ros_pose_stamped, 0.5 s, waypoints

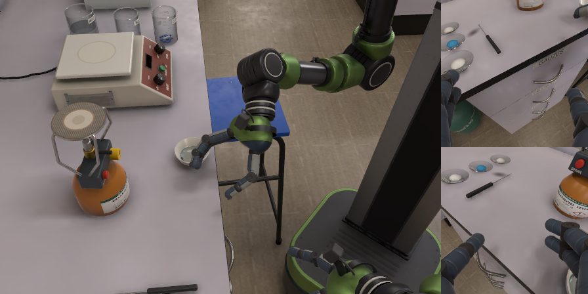R 533 -278 82, 84 -14 -52, -5 -98 18, 74, tips 0 -46 146, 12 45 147, -12 45 147. L 620 -56 59, 29 -80 -53, -96 -21 -21, 126, tips 0 75 145, 12 -74 147, -12 -74 147. Camera 919 51 724, -52 -42 -74, -64 77 1
right_pose: {position: {x: 0.5334, y: -0.2778, z: 0.0817}, orientation: {x: 0.872, y: 0.022, z: 0.480, w: 0.093}}
right_gripper: {position: 0.0745}
right_thumb: {thumb_x: 0.0000, thumb_y: -0.0463, thumb_z: 0.1457}
right_index: {index_x: 0.0115, index_y: 0.0452, index_z: 0.1468}
right_middle: {middle_x: -0.0115, middle_y: 0.0452, middle_z: 0.1468}
left_pose: {position: {x: 0.6201, y: -0.0558, z: 0.0592}, orientation: {x: 0.650, y: -0.585, z: 0.429, w: 0.228}}
left_gripper: {position: 0.1261}
left_thumb: {thumb_x: 0.0000, thumb_y: 0.0752, thumb_z: 0.1454}
left_index: {index_x: 0.0115, index_y: -0.0741, index_z: 0.1465}
left_middle: {middle_x: -0.0115, middle_y: -0.0741, middle_z: 0.1465}

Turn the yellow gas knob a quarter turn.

right_pose: {position: {x: 0.5641, y: -0.3325, z: 0.0925}, orientation: {x: 0.810, y: -0.165, z: 0.541, w: 0.157}}
right_gripper: {position: 0.0357}
right_thumb: {thumb_x: 0.0000, thumb_y: -0.0274, thumb_z: 0.1458}
right_index: {index_x: 0.0115, index_y: 0.0275, index_z: 0.1464}
right_middle: {middle_x: -0.0115, middle_y: 0.0275, middle_z: 0.1464}
left_pose: {position: {x: 0.6202, y: -0.0558, z: 0.0590}, orientation: {x: 0.649, y: -0.585, z: 0.430, w: 0.228}}
